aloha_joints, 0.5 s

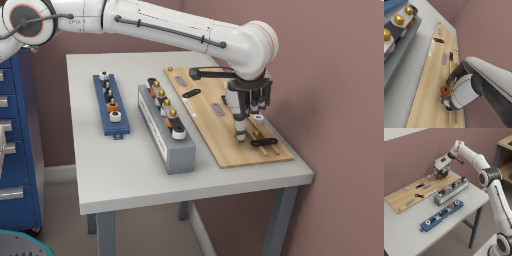R joints 21 47 51 11 92 -129, 776 -137 884, 15 -5 -99, 34 94 0, 21, tips 21 37 176, 22 97 178, 9 61 105, -14 57 94, -31 56 84. Torso joints 364. Base. Camera 373 -928 1392, 28 81 -51, 96 -28 8
[0.375, 0.820, 0.894, 0.196, 1.601, -2.258, 0.15, 0.021, 0.037, 0.176, 0.022, 0.097, 0.178, 0.009, 0.061, 0.105, -0.014, 0.057, 0.094, -0.031, 0.056, 0.084, 0.364, 0.000, 0.000, 0.000]

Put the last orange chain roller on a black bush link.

[0.374, 0.819, 0.901, 0.200, 1.594, -2.259, 0.11, 0.021, 0.041, 0.176, 0.022, 0.092, 0.178, 0.009, 0.062, 0.105, -0.014, 0.057, 0.094, -0.030, 0.056, 0.084, 0.364, 0.000, 0.000, 0.000]
